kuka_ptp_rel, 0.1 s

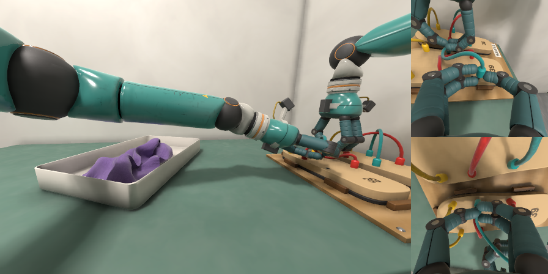R joints 104 71 -82 83 99 -82 -153, 573 -311 50, 1 1 -100, -99 -11 -1, 0, tips 0 -9 130, 12 5 131, -12 4 130. L joints 94 25 -75 76 -47 26 -139, 497 -241 64, -6 -93 -35, -97 -2 22, 7, tips 0 14 129, 12 -10 131, -12 -9 130. Torso joints 422. Base. Camera 194 5 160, 98 5 -20, 6 -100 0

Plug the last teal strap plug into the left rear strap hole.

R: PTP_REL {A1 -0.37, A2 0.02, A3 -0.03, A4 0.09, A5 -0.15, A6 0.35, A7 -0.01}
L: PTP_REL {A1 0.01, A2 -0.06, A3 0.02, A4 -0.11, A5 0.01, A6 0.05, A7 -0.02}
L: GRIP(0.0)
